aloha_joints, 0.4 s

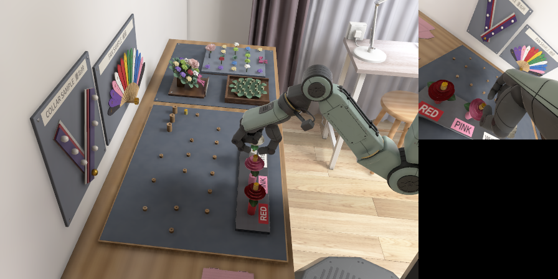R joints -13 -4 137 3 -96 -4, 465 122 138, 0 -1 -100, 95 33 0, 7, tips 22 37 128, 24 74 130, 8 52 87, -14 49 77. Torso joints 637. Base. Camera 204 868 809, 37 -68 -63, -86 -50 4
[-0.235, -0.073, 2.397, 0.053, -1.684, -0.076, 0.06, 0.022, 0.037, 0.128, 0.024, 0.074, 0.130, 0.008, 0.052, 0.087, -0.014, 0.049, 0.077, 0.637, 0.000, 0.000, 0.000]

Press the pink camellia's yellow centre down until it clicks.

[-0.235, -0.054, 2.389, 0.044, -1.707, -0.082, 0.06, 0.022, 0.038, 0.129, 0.024, 0.074, 0.130, 0.008, 0.052, 0.089, -0.013, 0.049, 0.080, 0.637, 0.000, 0.000, 0.000]
